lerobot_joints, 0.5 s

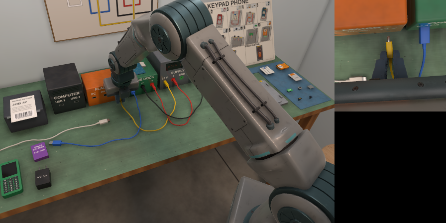R joints 22 56 -10 81 6 26 11, 645 -336 44, 24 -22 -95, -68 -74 0, 10. Torso joints 546. Base. Camera 217 328 718, 25 -69 -68, -92 -39 5
{"j1.pos": 22.1, "j2.pos": 55.7, "j3.pos": -10.0, "j4.pos": 80.8, "j5.pos": 6.5, "j6.pos": 25.7, "j7.pos": 10.8, "grip.pos": 9, "t1.pos": 545.8, "forward.pos": 0.0, "left.pos": 0.0, "turn_left.pos": 0.0}

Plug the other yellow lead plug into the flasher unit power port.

{"j1.pos": 23.1, "j2.pos": 58.2, "j3.pos": -10.0, "j4.pos": 74.8, "j5.pos": 6.7, "j6.pos": 28.9, "j7.pos": 10.9, "grip.pos": 0, "t1.pos": 545.7, "forward.pos": 0.0, "left.pos": 0.0, "turn_left.pos": 0.0}
